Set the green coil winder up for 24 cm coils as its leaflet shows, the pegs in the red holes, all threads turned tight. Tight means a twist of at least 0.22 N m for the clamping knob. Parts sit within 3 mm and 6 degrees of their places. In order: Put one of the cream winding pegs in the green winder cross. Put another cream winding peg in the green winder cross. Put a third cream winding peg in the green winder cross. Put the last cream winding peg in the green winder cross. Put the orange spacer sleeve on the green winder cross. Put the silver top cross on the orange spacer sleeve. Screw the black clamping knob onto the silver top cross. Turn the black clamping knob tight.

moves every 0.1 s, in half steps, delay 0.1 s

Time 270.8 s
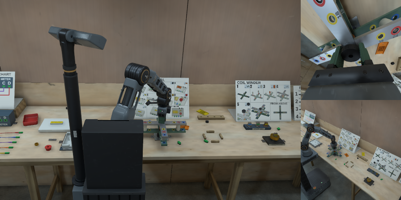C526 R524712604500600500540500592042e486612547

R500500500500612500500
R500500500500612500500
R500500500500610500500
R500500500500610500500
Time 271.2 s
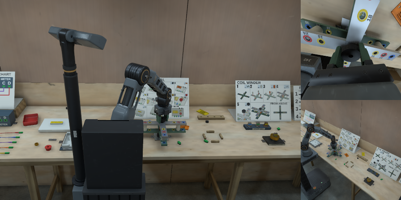C526 R524712604500600500591500541042e486612547

R500500500500610500500
R500500500500602500512
R500500500500564500500
R500500500500522500500
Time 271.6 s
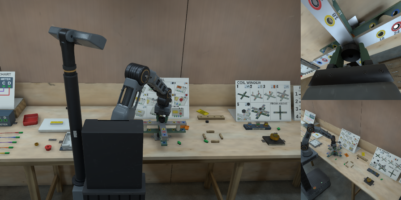C526 R524712604500600500594500466042e486612547

hold
hold
hold
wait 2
R500500500500454500500
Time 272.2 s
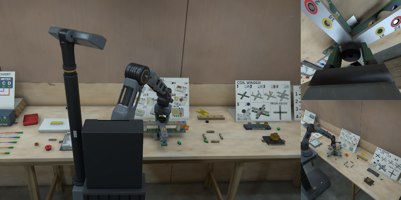C526 R524712604500600500593500462054e486612547

R500500500500408500500
R500500500500390500500
R500500500500390500500
R500500500500388500500
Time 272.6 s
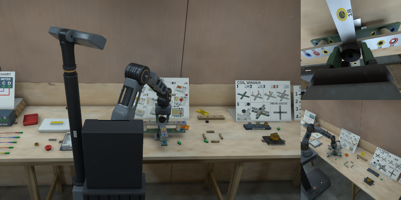C526 R524712604500600500599500516054e486612547

R500500500500390500500
R500498500500390500500
R500498500500390500500
R500500500500388500500
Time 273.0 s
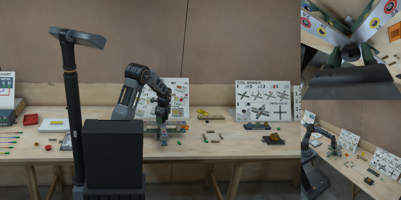C526 R524712604500600500545500589054e486612547

R500500500500390500500
R500500500500390500500
R500500500500388500500
R500500500500390500500
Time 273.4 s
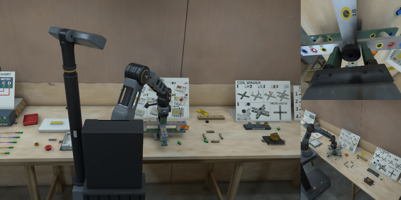C526 R524712604500600500463500593054e486612547

R500500500500390500500
R500500500500390500500
R500500500500390500500
R501500501500390500500
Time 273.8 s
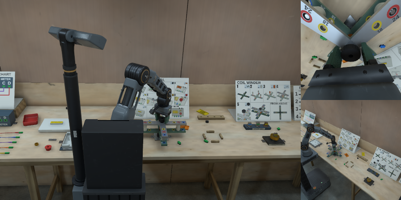C526 R524712604500600500406500535054e486612547

R501500501500390500500
R500500500500390500500
R499500499500388500500
R500500500501388499500
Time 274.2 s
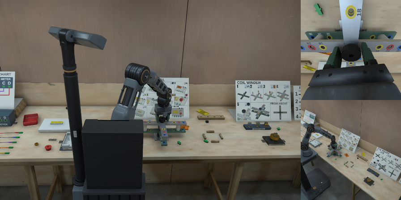C526 R524712605500600500406500465054e486612547

R500500500501390499500
R500500500499390499500
R500500500499396499500
R500500500500436500500
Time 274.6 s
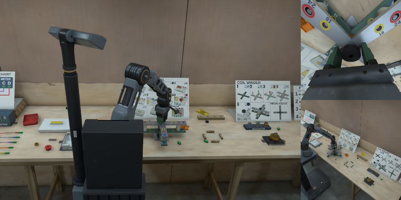C526 R524712605500600500474500404054e486612547

R500500500500478500500
hold
R500500500500500500485
hold
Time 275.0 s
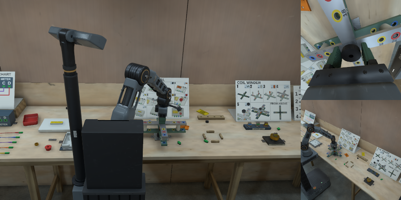C526 R524712605500600500492500400054e486612547

hold
hold
hold
hold
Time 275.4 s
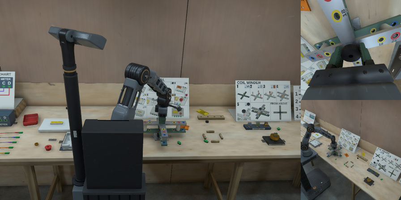C526 R524712604500600500492500400045e486612547

R500500500500508500500
R500500500500546500500
R500500500500588500500
R500500500500608500500
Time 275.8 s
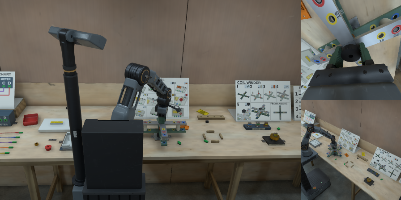C526 R524712604500600500460500408045e486612547

R500500500500612500500
R500500500500612500500
R500500500500610500500
R500500500500610500500
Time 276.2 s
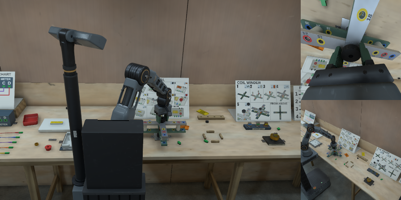C526 R524712604500600500409500459045e486612547

R501500501500610500500
R501500501500610500500
R501500501500610500500
R501500501500612500500
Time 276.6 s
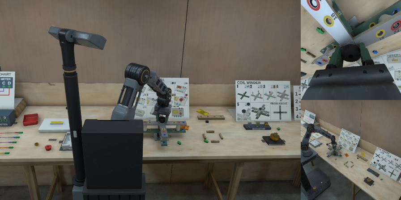C526 R524713604500600499408500540045e486612547

R501500501500612500500
R501500501500612500500
R501500501500610500500
R501500501500610500500
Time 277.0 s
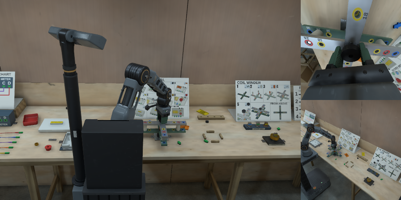C526 R524713604500600500479500598045e486612547

R501500501500612500500
R501500501500612500500
R501500501500610500500
R501500501500610500500
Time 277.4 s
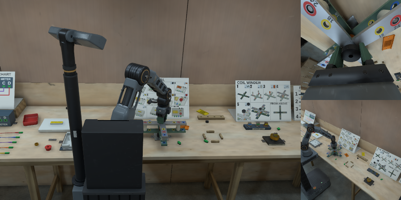C526 R524713605500600500558500581045e486612547

R500500500500612500500
R500500500500610500500
R500500500500612500500
R500500500500612500500
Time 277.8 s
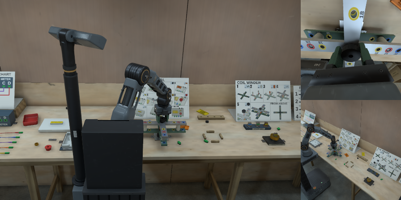C526 R524713605500600500599500510045e486612547

R500500500500602500510
R500500500500564500509
hold
hold
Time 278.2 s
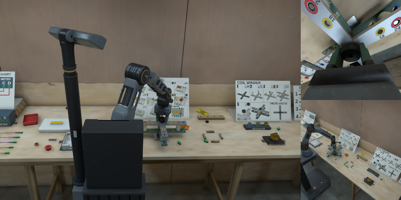C526 R524713605500600500593500462045e486612547

R500500500500500500500
hold
hold
hold
R500500500500454500500
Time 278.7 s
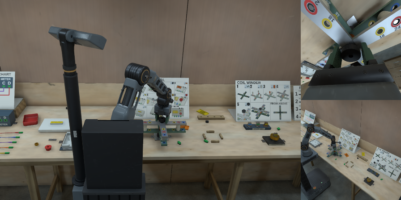C526 R524713605500600500593500462054e486612547

R500500500500410500500
R500500500500394500500
R500500500500392500500
R500500500500392500500
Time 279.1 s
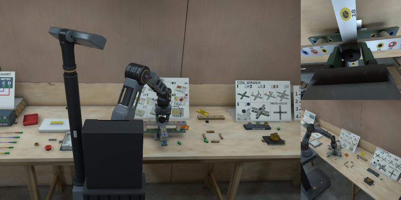C526 R524713605500600500594500534054e486612547

R500500500500394500500
R500500500500394500500
R500500500500394500500
R500500500500394500500
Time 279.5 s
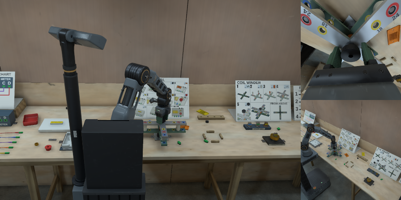C526 R524713605500600500541500591054e486612547

R500500500500392500500
R500498500500394500500
R500498500500394500500
R500500500500392500500
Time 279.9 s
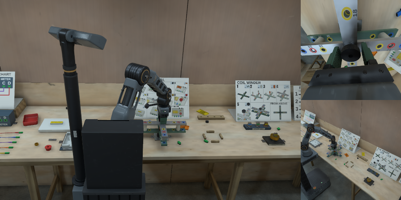C526 R524713605500600500462500592054e486612547

R500500500500394500500
R500500500500392500500
R500500500500394500500
R500500500500394500500
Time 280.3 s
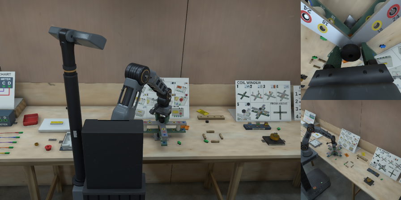C526 R524713605500600500411500546054e486612547

R500500500500392500500
R500500500501392499500
R500500500501392499500
R500500500500394500500
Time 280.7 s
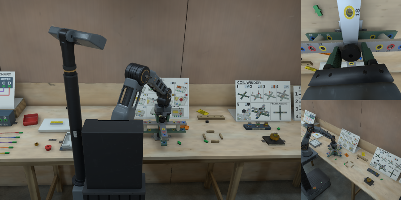C526 R524713605500600500409500458054e486612547

R500500500499394499500
R500500500500394500500
R500500500500394500500
R501500499500394500500
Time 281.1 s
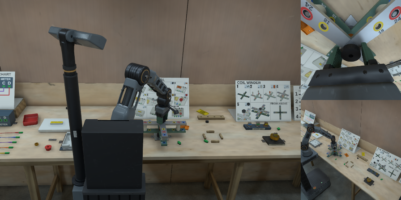C526 R524713605500600500458500409054e486612547

R500500500500392500500
R500500500501394499500
R500500500501400499500
R500500500500438500500
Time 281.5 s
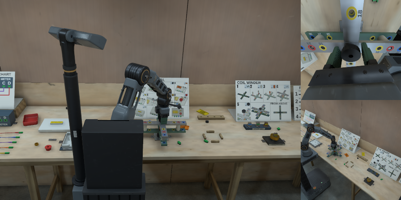C526 R524713604500600500536500407054e486612547

R500500500500478500500
hold
R500498500500500500480
hold
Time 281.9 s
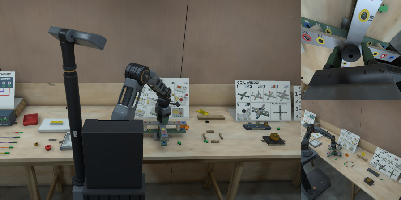C526 R524713604500600500553500415054e486612547

hold
hold
hold
hold
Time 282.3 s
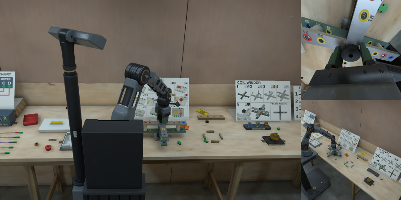C526 R524713605500600500553500415045e486612547

hold
hold
R500502500500508500500
R500502500500544500500
R500502500500582500500
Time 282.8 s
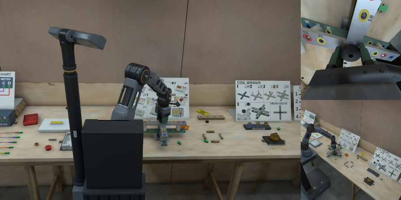C526 R524713605500600500551500414045e486612547

R500502500500600500500
R500502500500602500500
R500502500500602500500
R500502500500602500500
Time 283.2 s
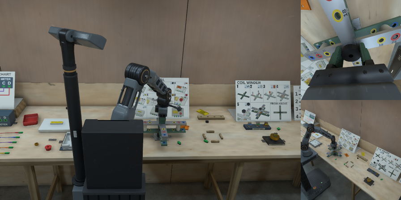C526 R524713604500600500476500403045e486612547

R500502500500604500500
R500502500501602501500
R500502500501602501500
R500502500500604500500
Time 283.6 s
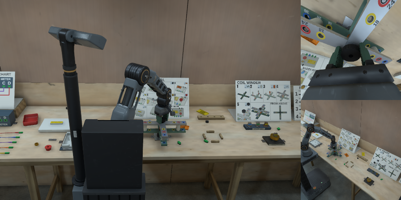C526 R524713604500600500415500448045e486612547

R500502500500604500500
R501502501500602500500
R501502501501602501500
R501502501501602501500
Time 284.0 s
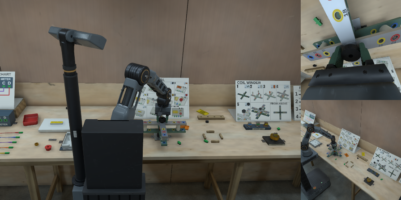C526 R524713604500600500403500522045e486612547

R501502501501604501500
R501502501501604501500
R501502501501602501500
R501502501501602501500
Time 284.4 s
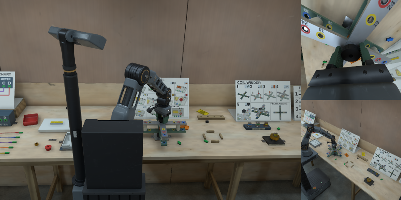C526 R524713604500600499447501585045e486612548

R501502501501602501500
R501502501501602501500
R501502501501602501500
R501502501501602501500
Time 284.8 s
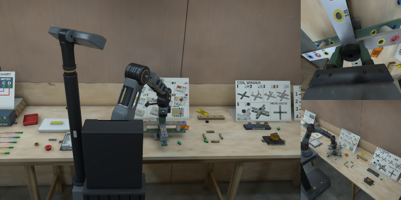C526 R524713604500600499511501599045e487612548

R501502501501602499500
R501502501501600499500
R501502501501588499500
R501502499501572499500
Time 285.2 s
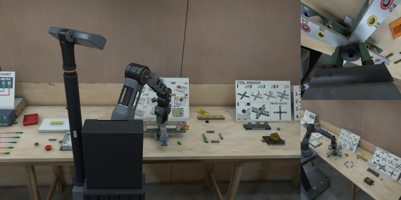C526 R524713605500600500582501558045e487612548

R501502499500558500500
R501502499500546500500
R500502500500526500500
hold
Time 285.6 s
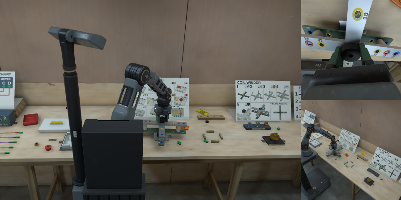C526 R524713605500600500596500526045e487612547

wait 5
R500502500500502500519
hold
hold
hold
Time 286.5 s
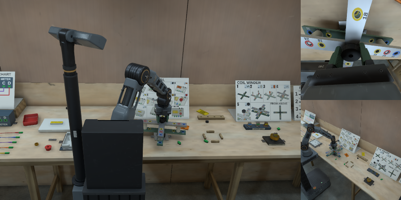C526 R524713605500600500597500523046e486612547

hold
hold
R500484500500500500530
R499456499
